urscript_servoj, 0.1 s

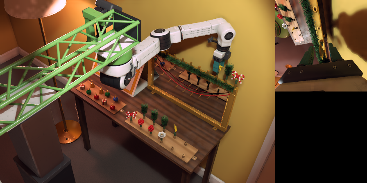R joints -13 83 78 53 -77 -96 51, 936 -181 440, 0 0 -100, 100 -1 0, 51. Torso joints 596. Base. Camera -389 -743 1545, 55 48 -69, 65 -76 0
servoj([-0.2274, 1.4524, 1.3589, 0.9335, -1.3458, -1.6687, 0.8935])
rq_move(117)
set_torso([0.596])
set_base([0.000, 0.000, 0.0000])

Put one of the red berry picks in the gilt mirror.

servoj([-0.2306, 1.4525, 1.3585, 0.9354, -1.3457, -1.6695, 0.8948])
rq_move(113)
set_base([0.000, 0.000, 0.0003])
